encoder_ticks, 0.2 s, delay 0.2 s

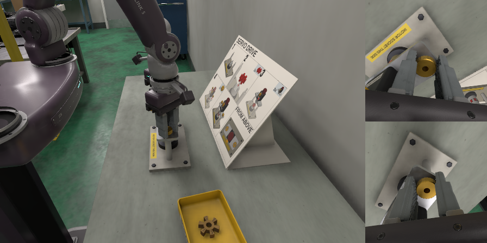R joints -22 21 33 100 0 27 -109, 391 -58 121, -1 0 -100, -76 -65 1, 28. L joints -16 19 33 104 -1 24 -32, 387 94 121, 0 1 -100, 76 65 0, 29. Torso joints 788. Base. Camera 379 -579 489, 8 83 -55, 99 -12 -4
1802,2289,2427,3180,2047,2350,811,28,1861,2270,2427,3229,2039,2317,1680,29,788,0,0,2048

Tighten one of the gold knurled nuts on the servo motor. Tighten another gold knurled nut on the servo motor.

1800,2281,2434,3191,2044,2341,1428,0,1869,2277,2423,3220,2047,2322,1049,0,788,0,0,2048
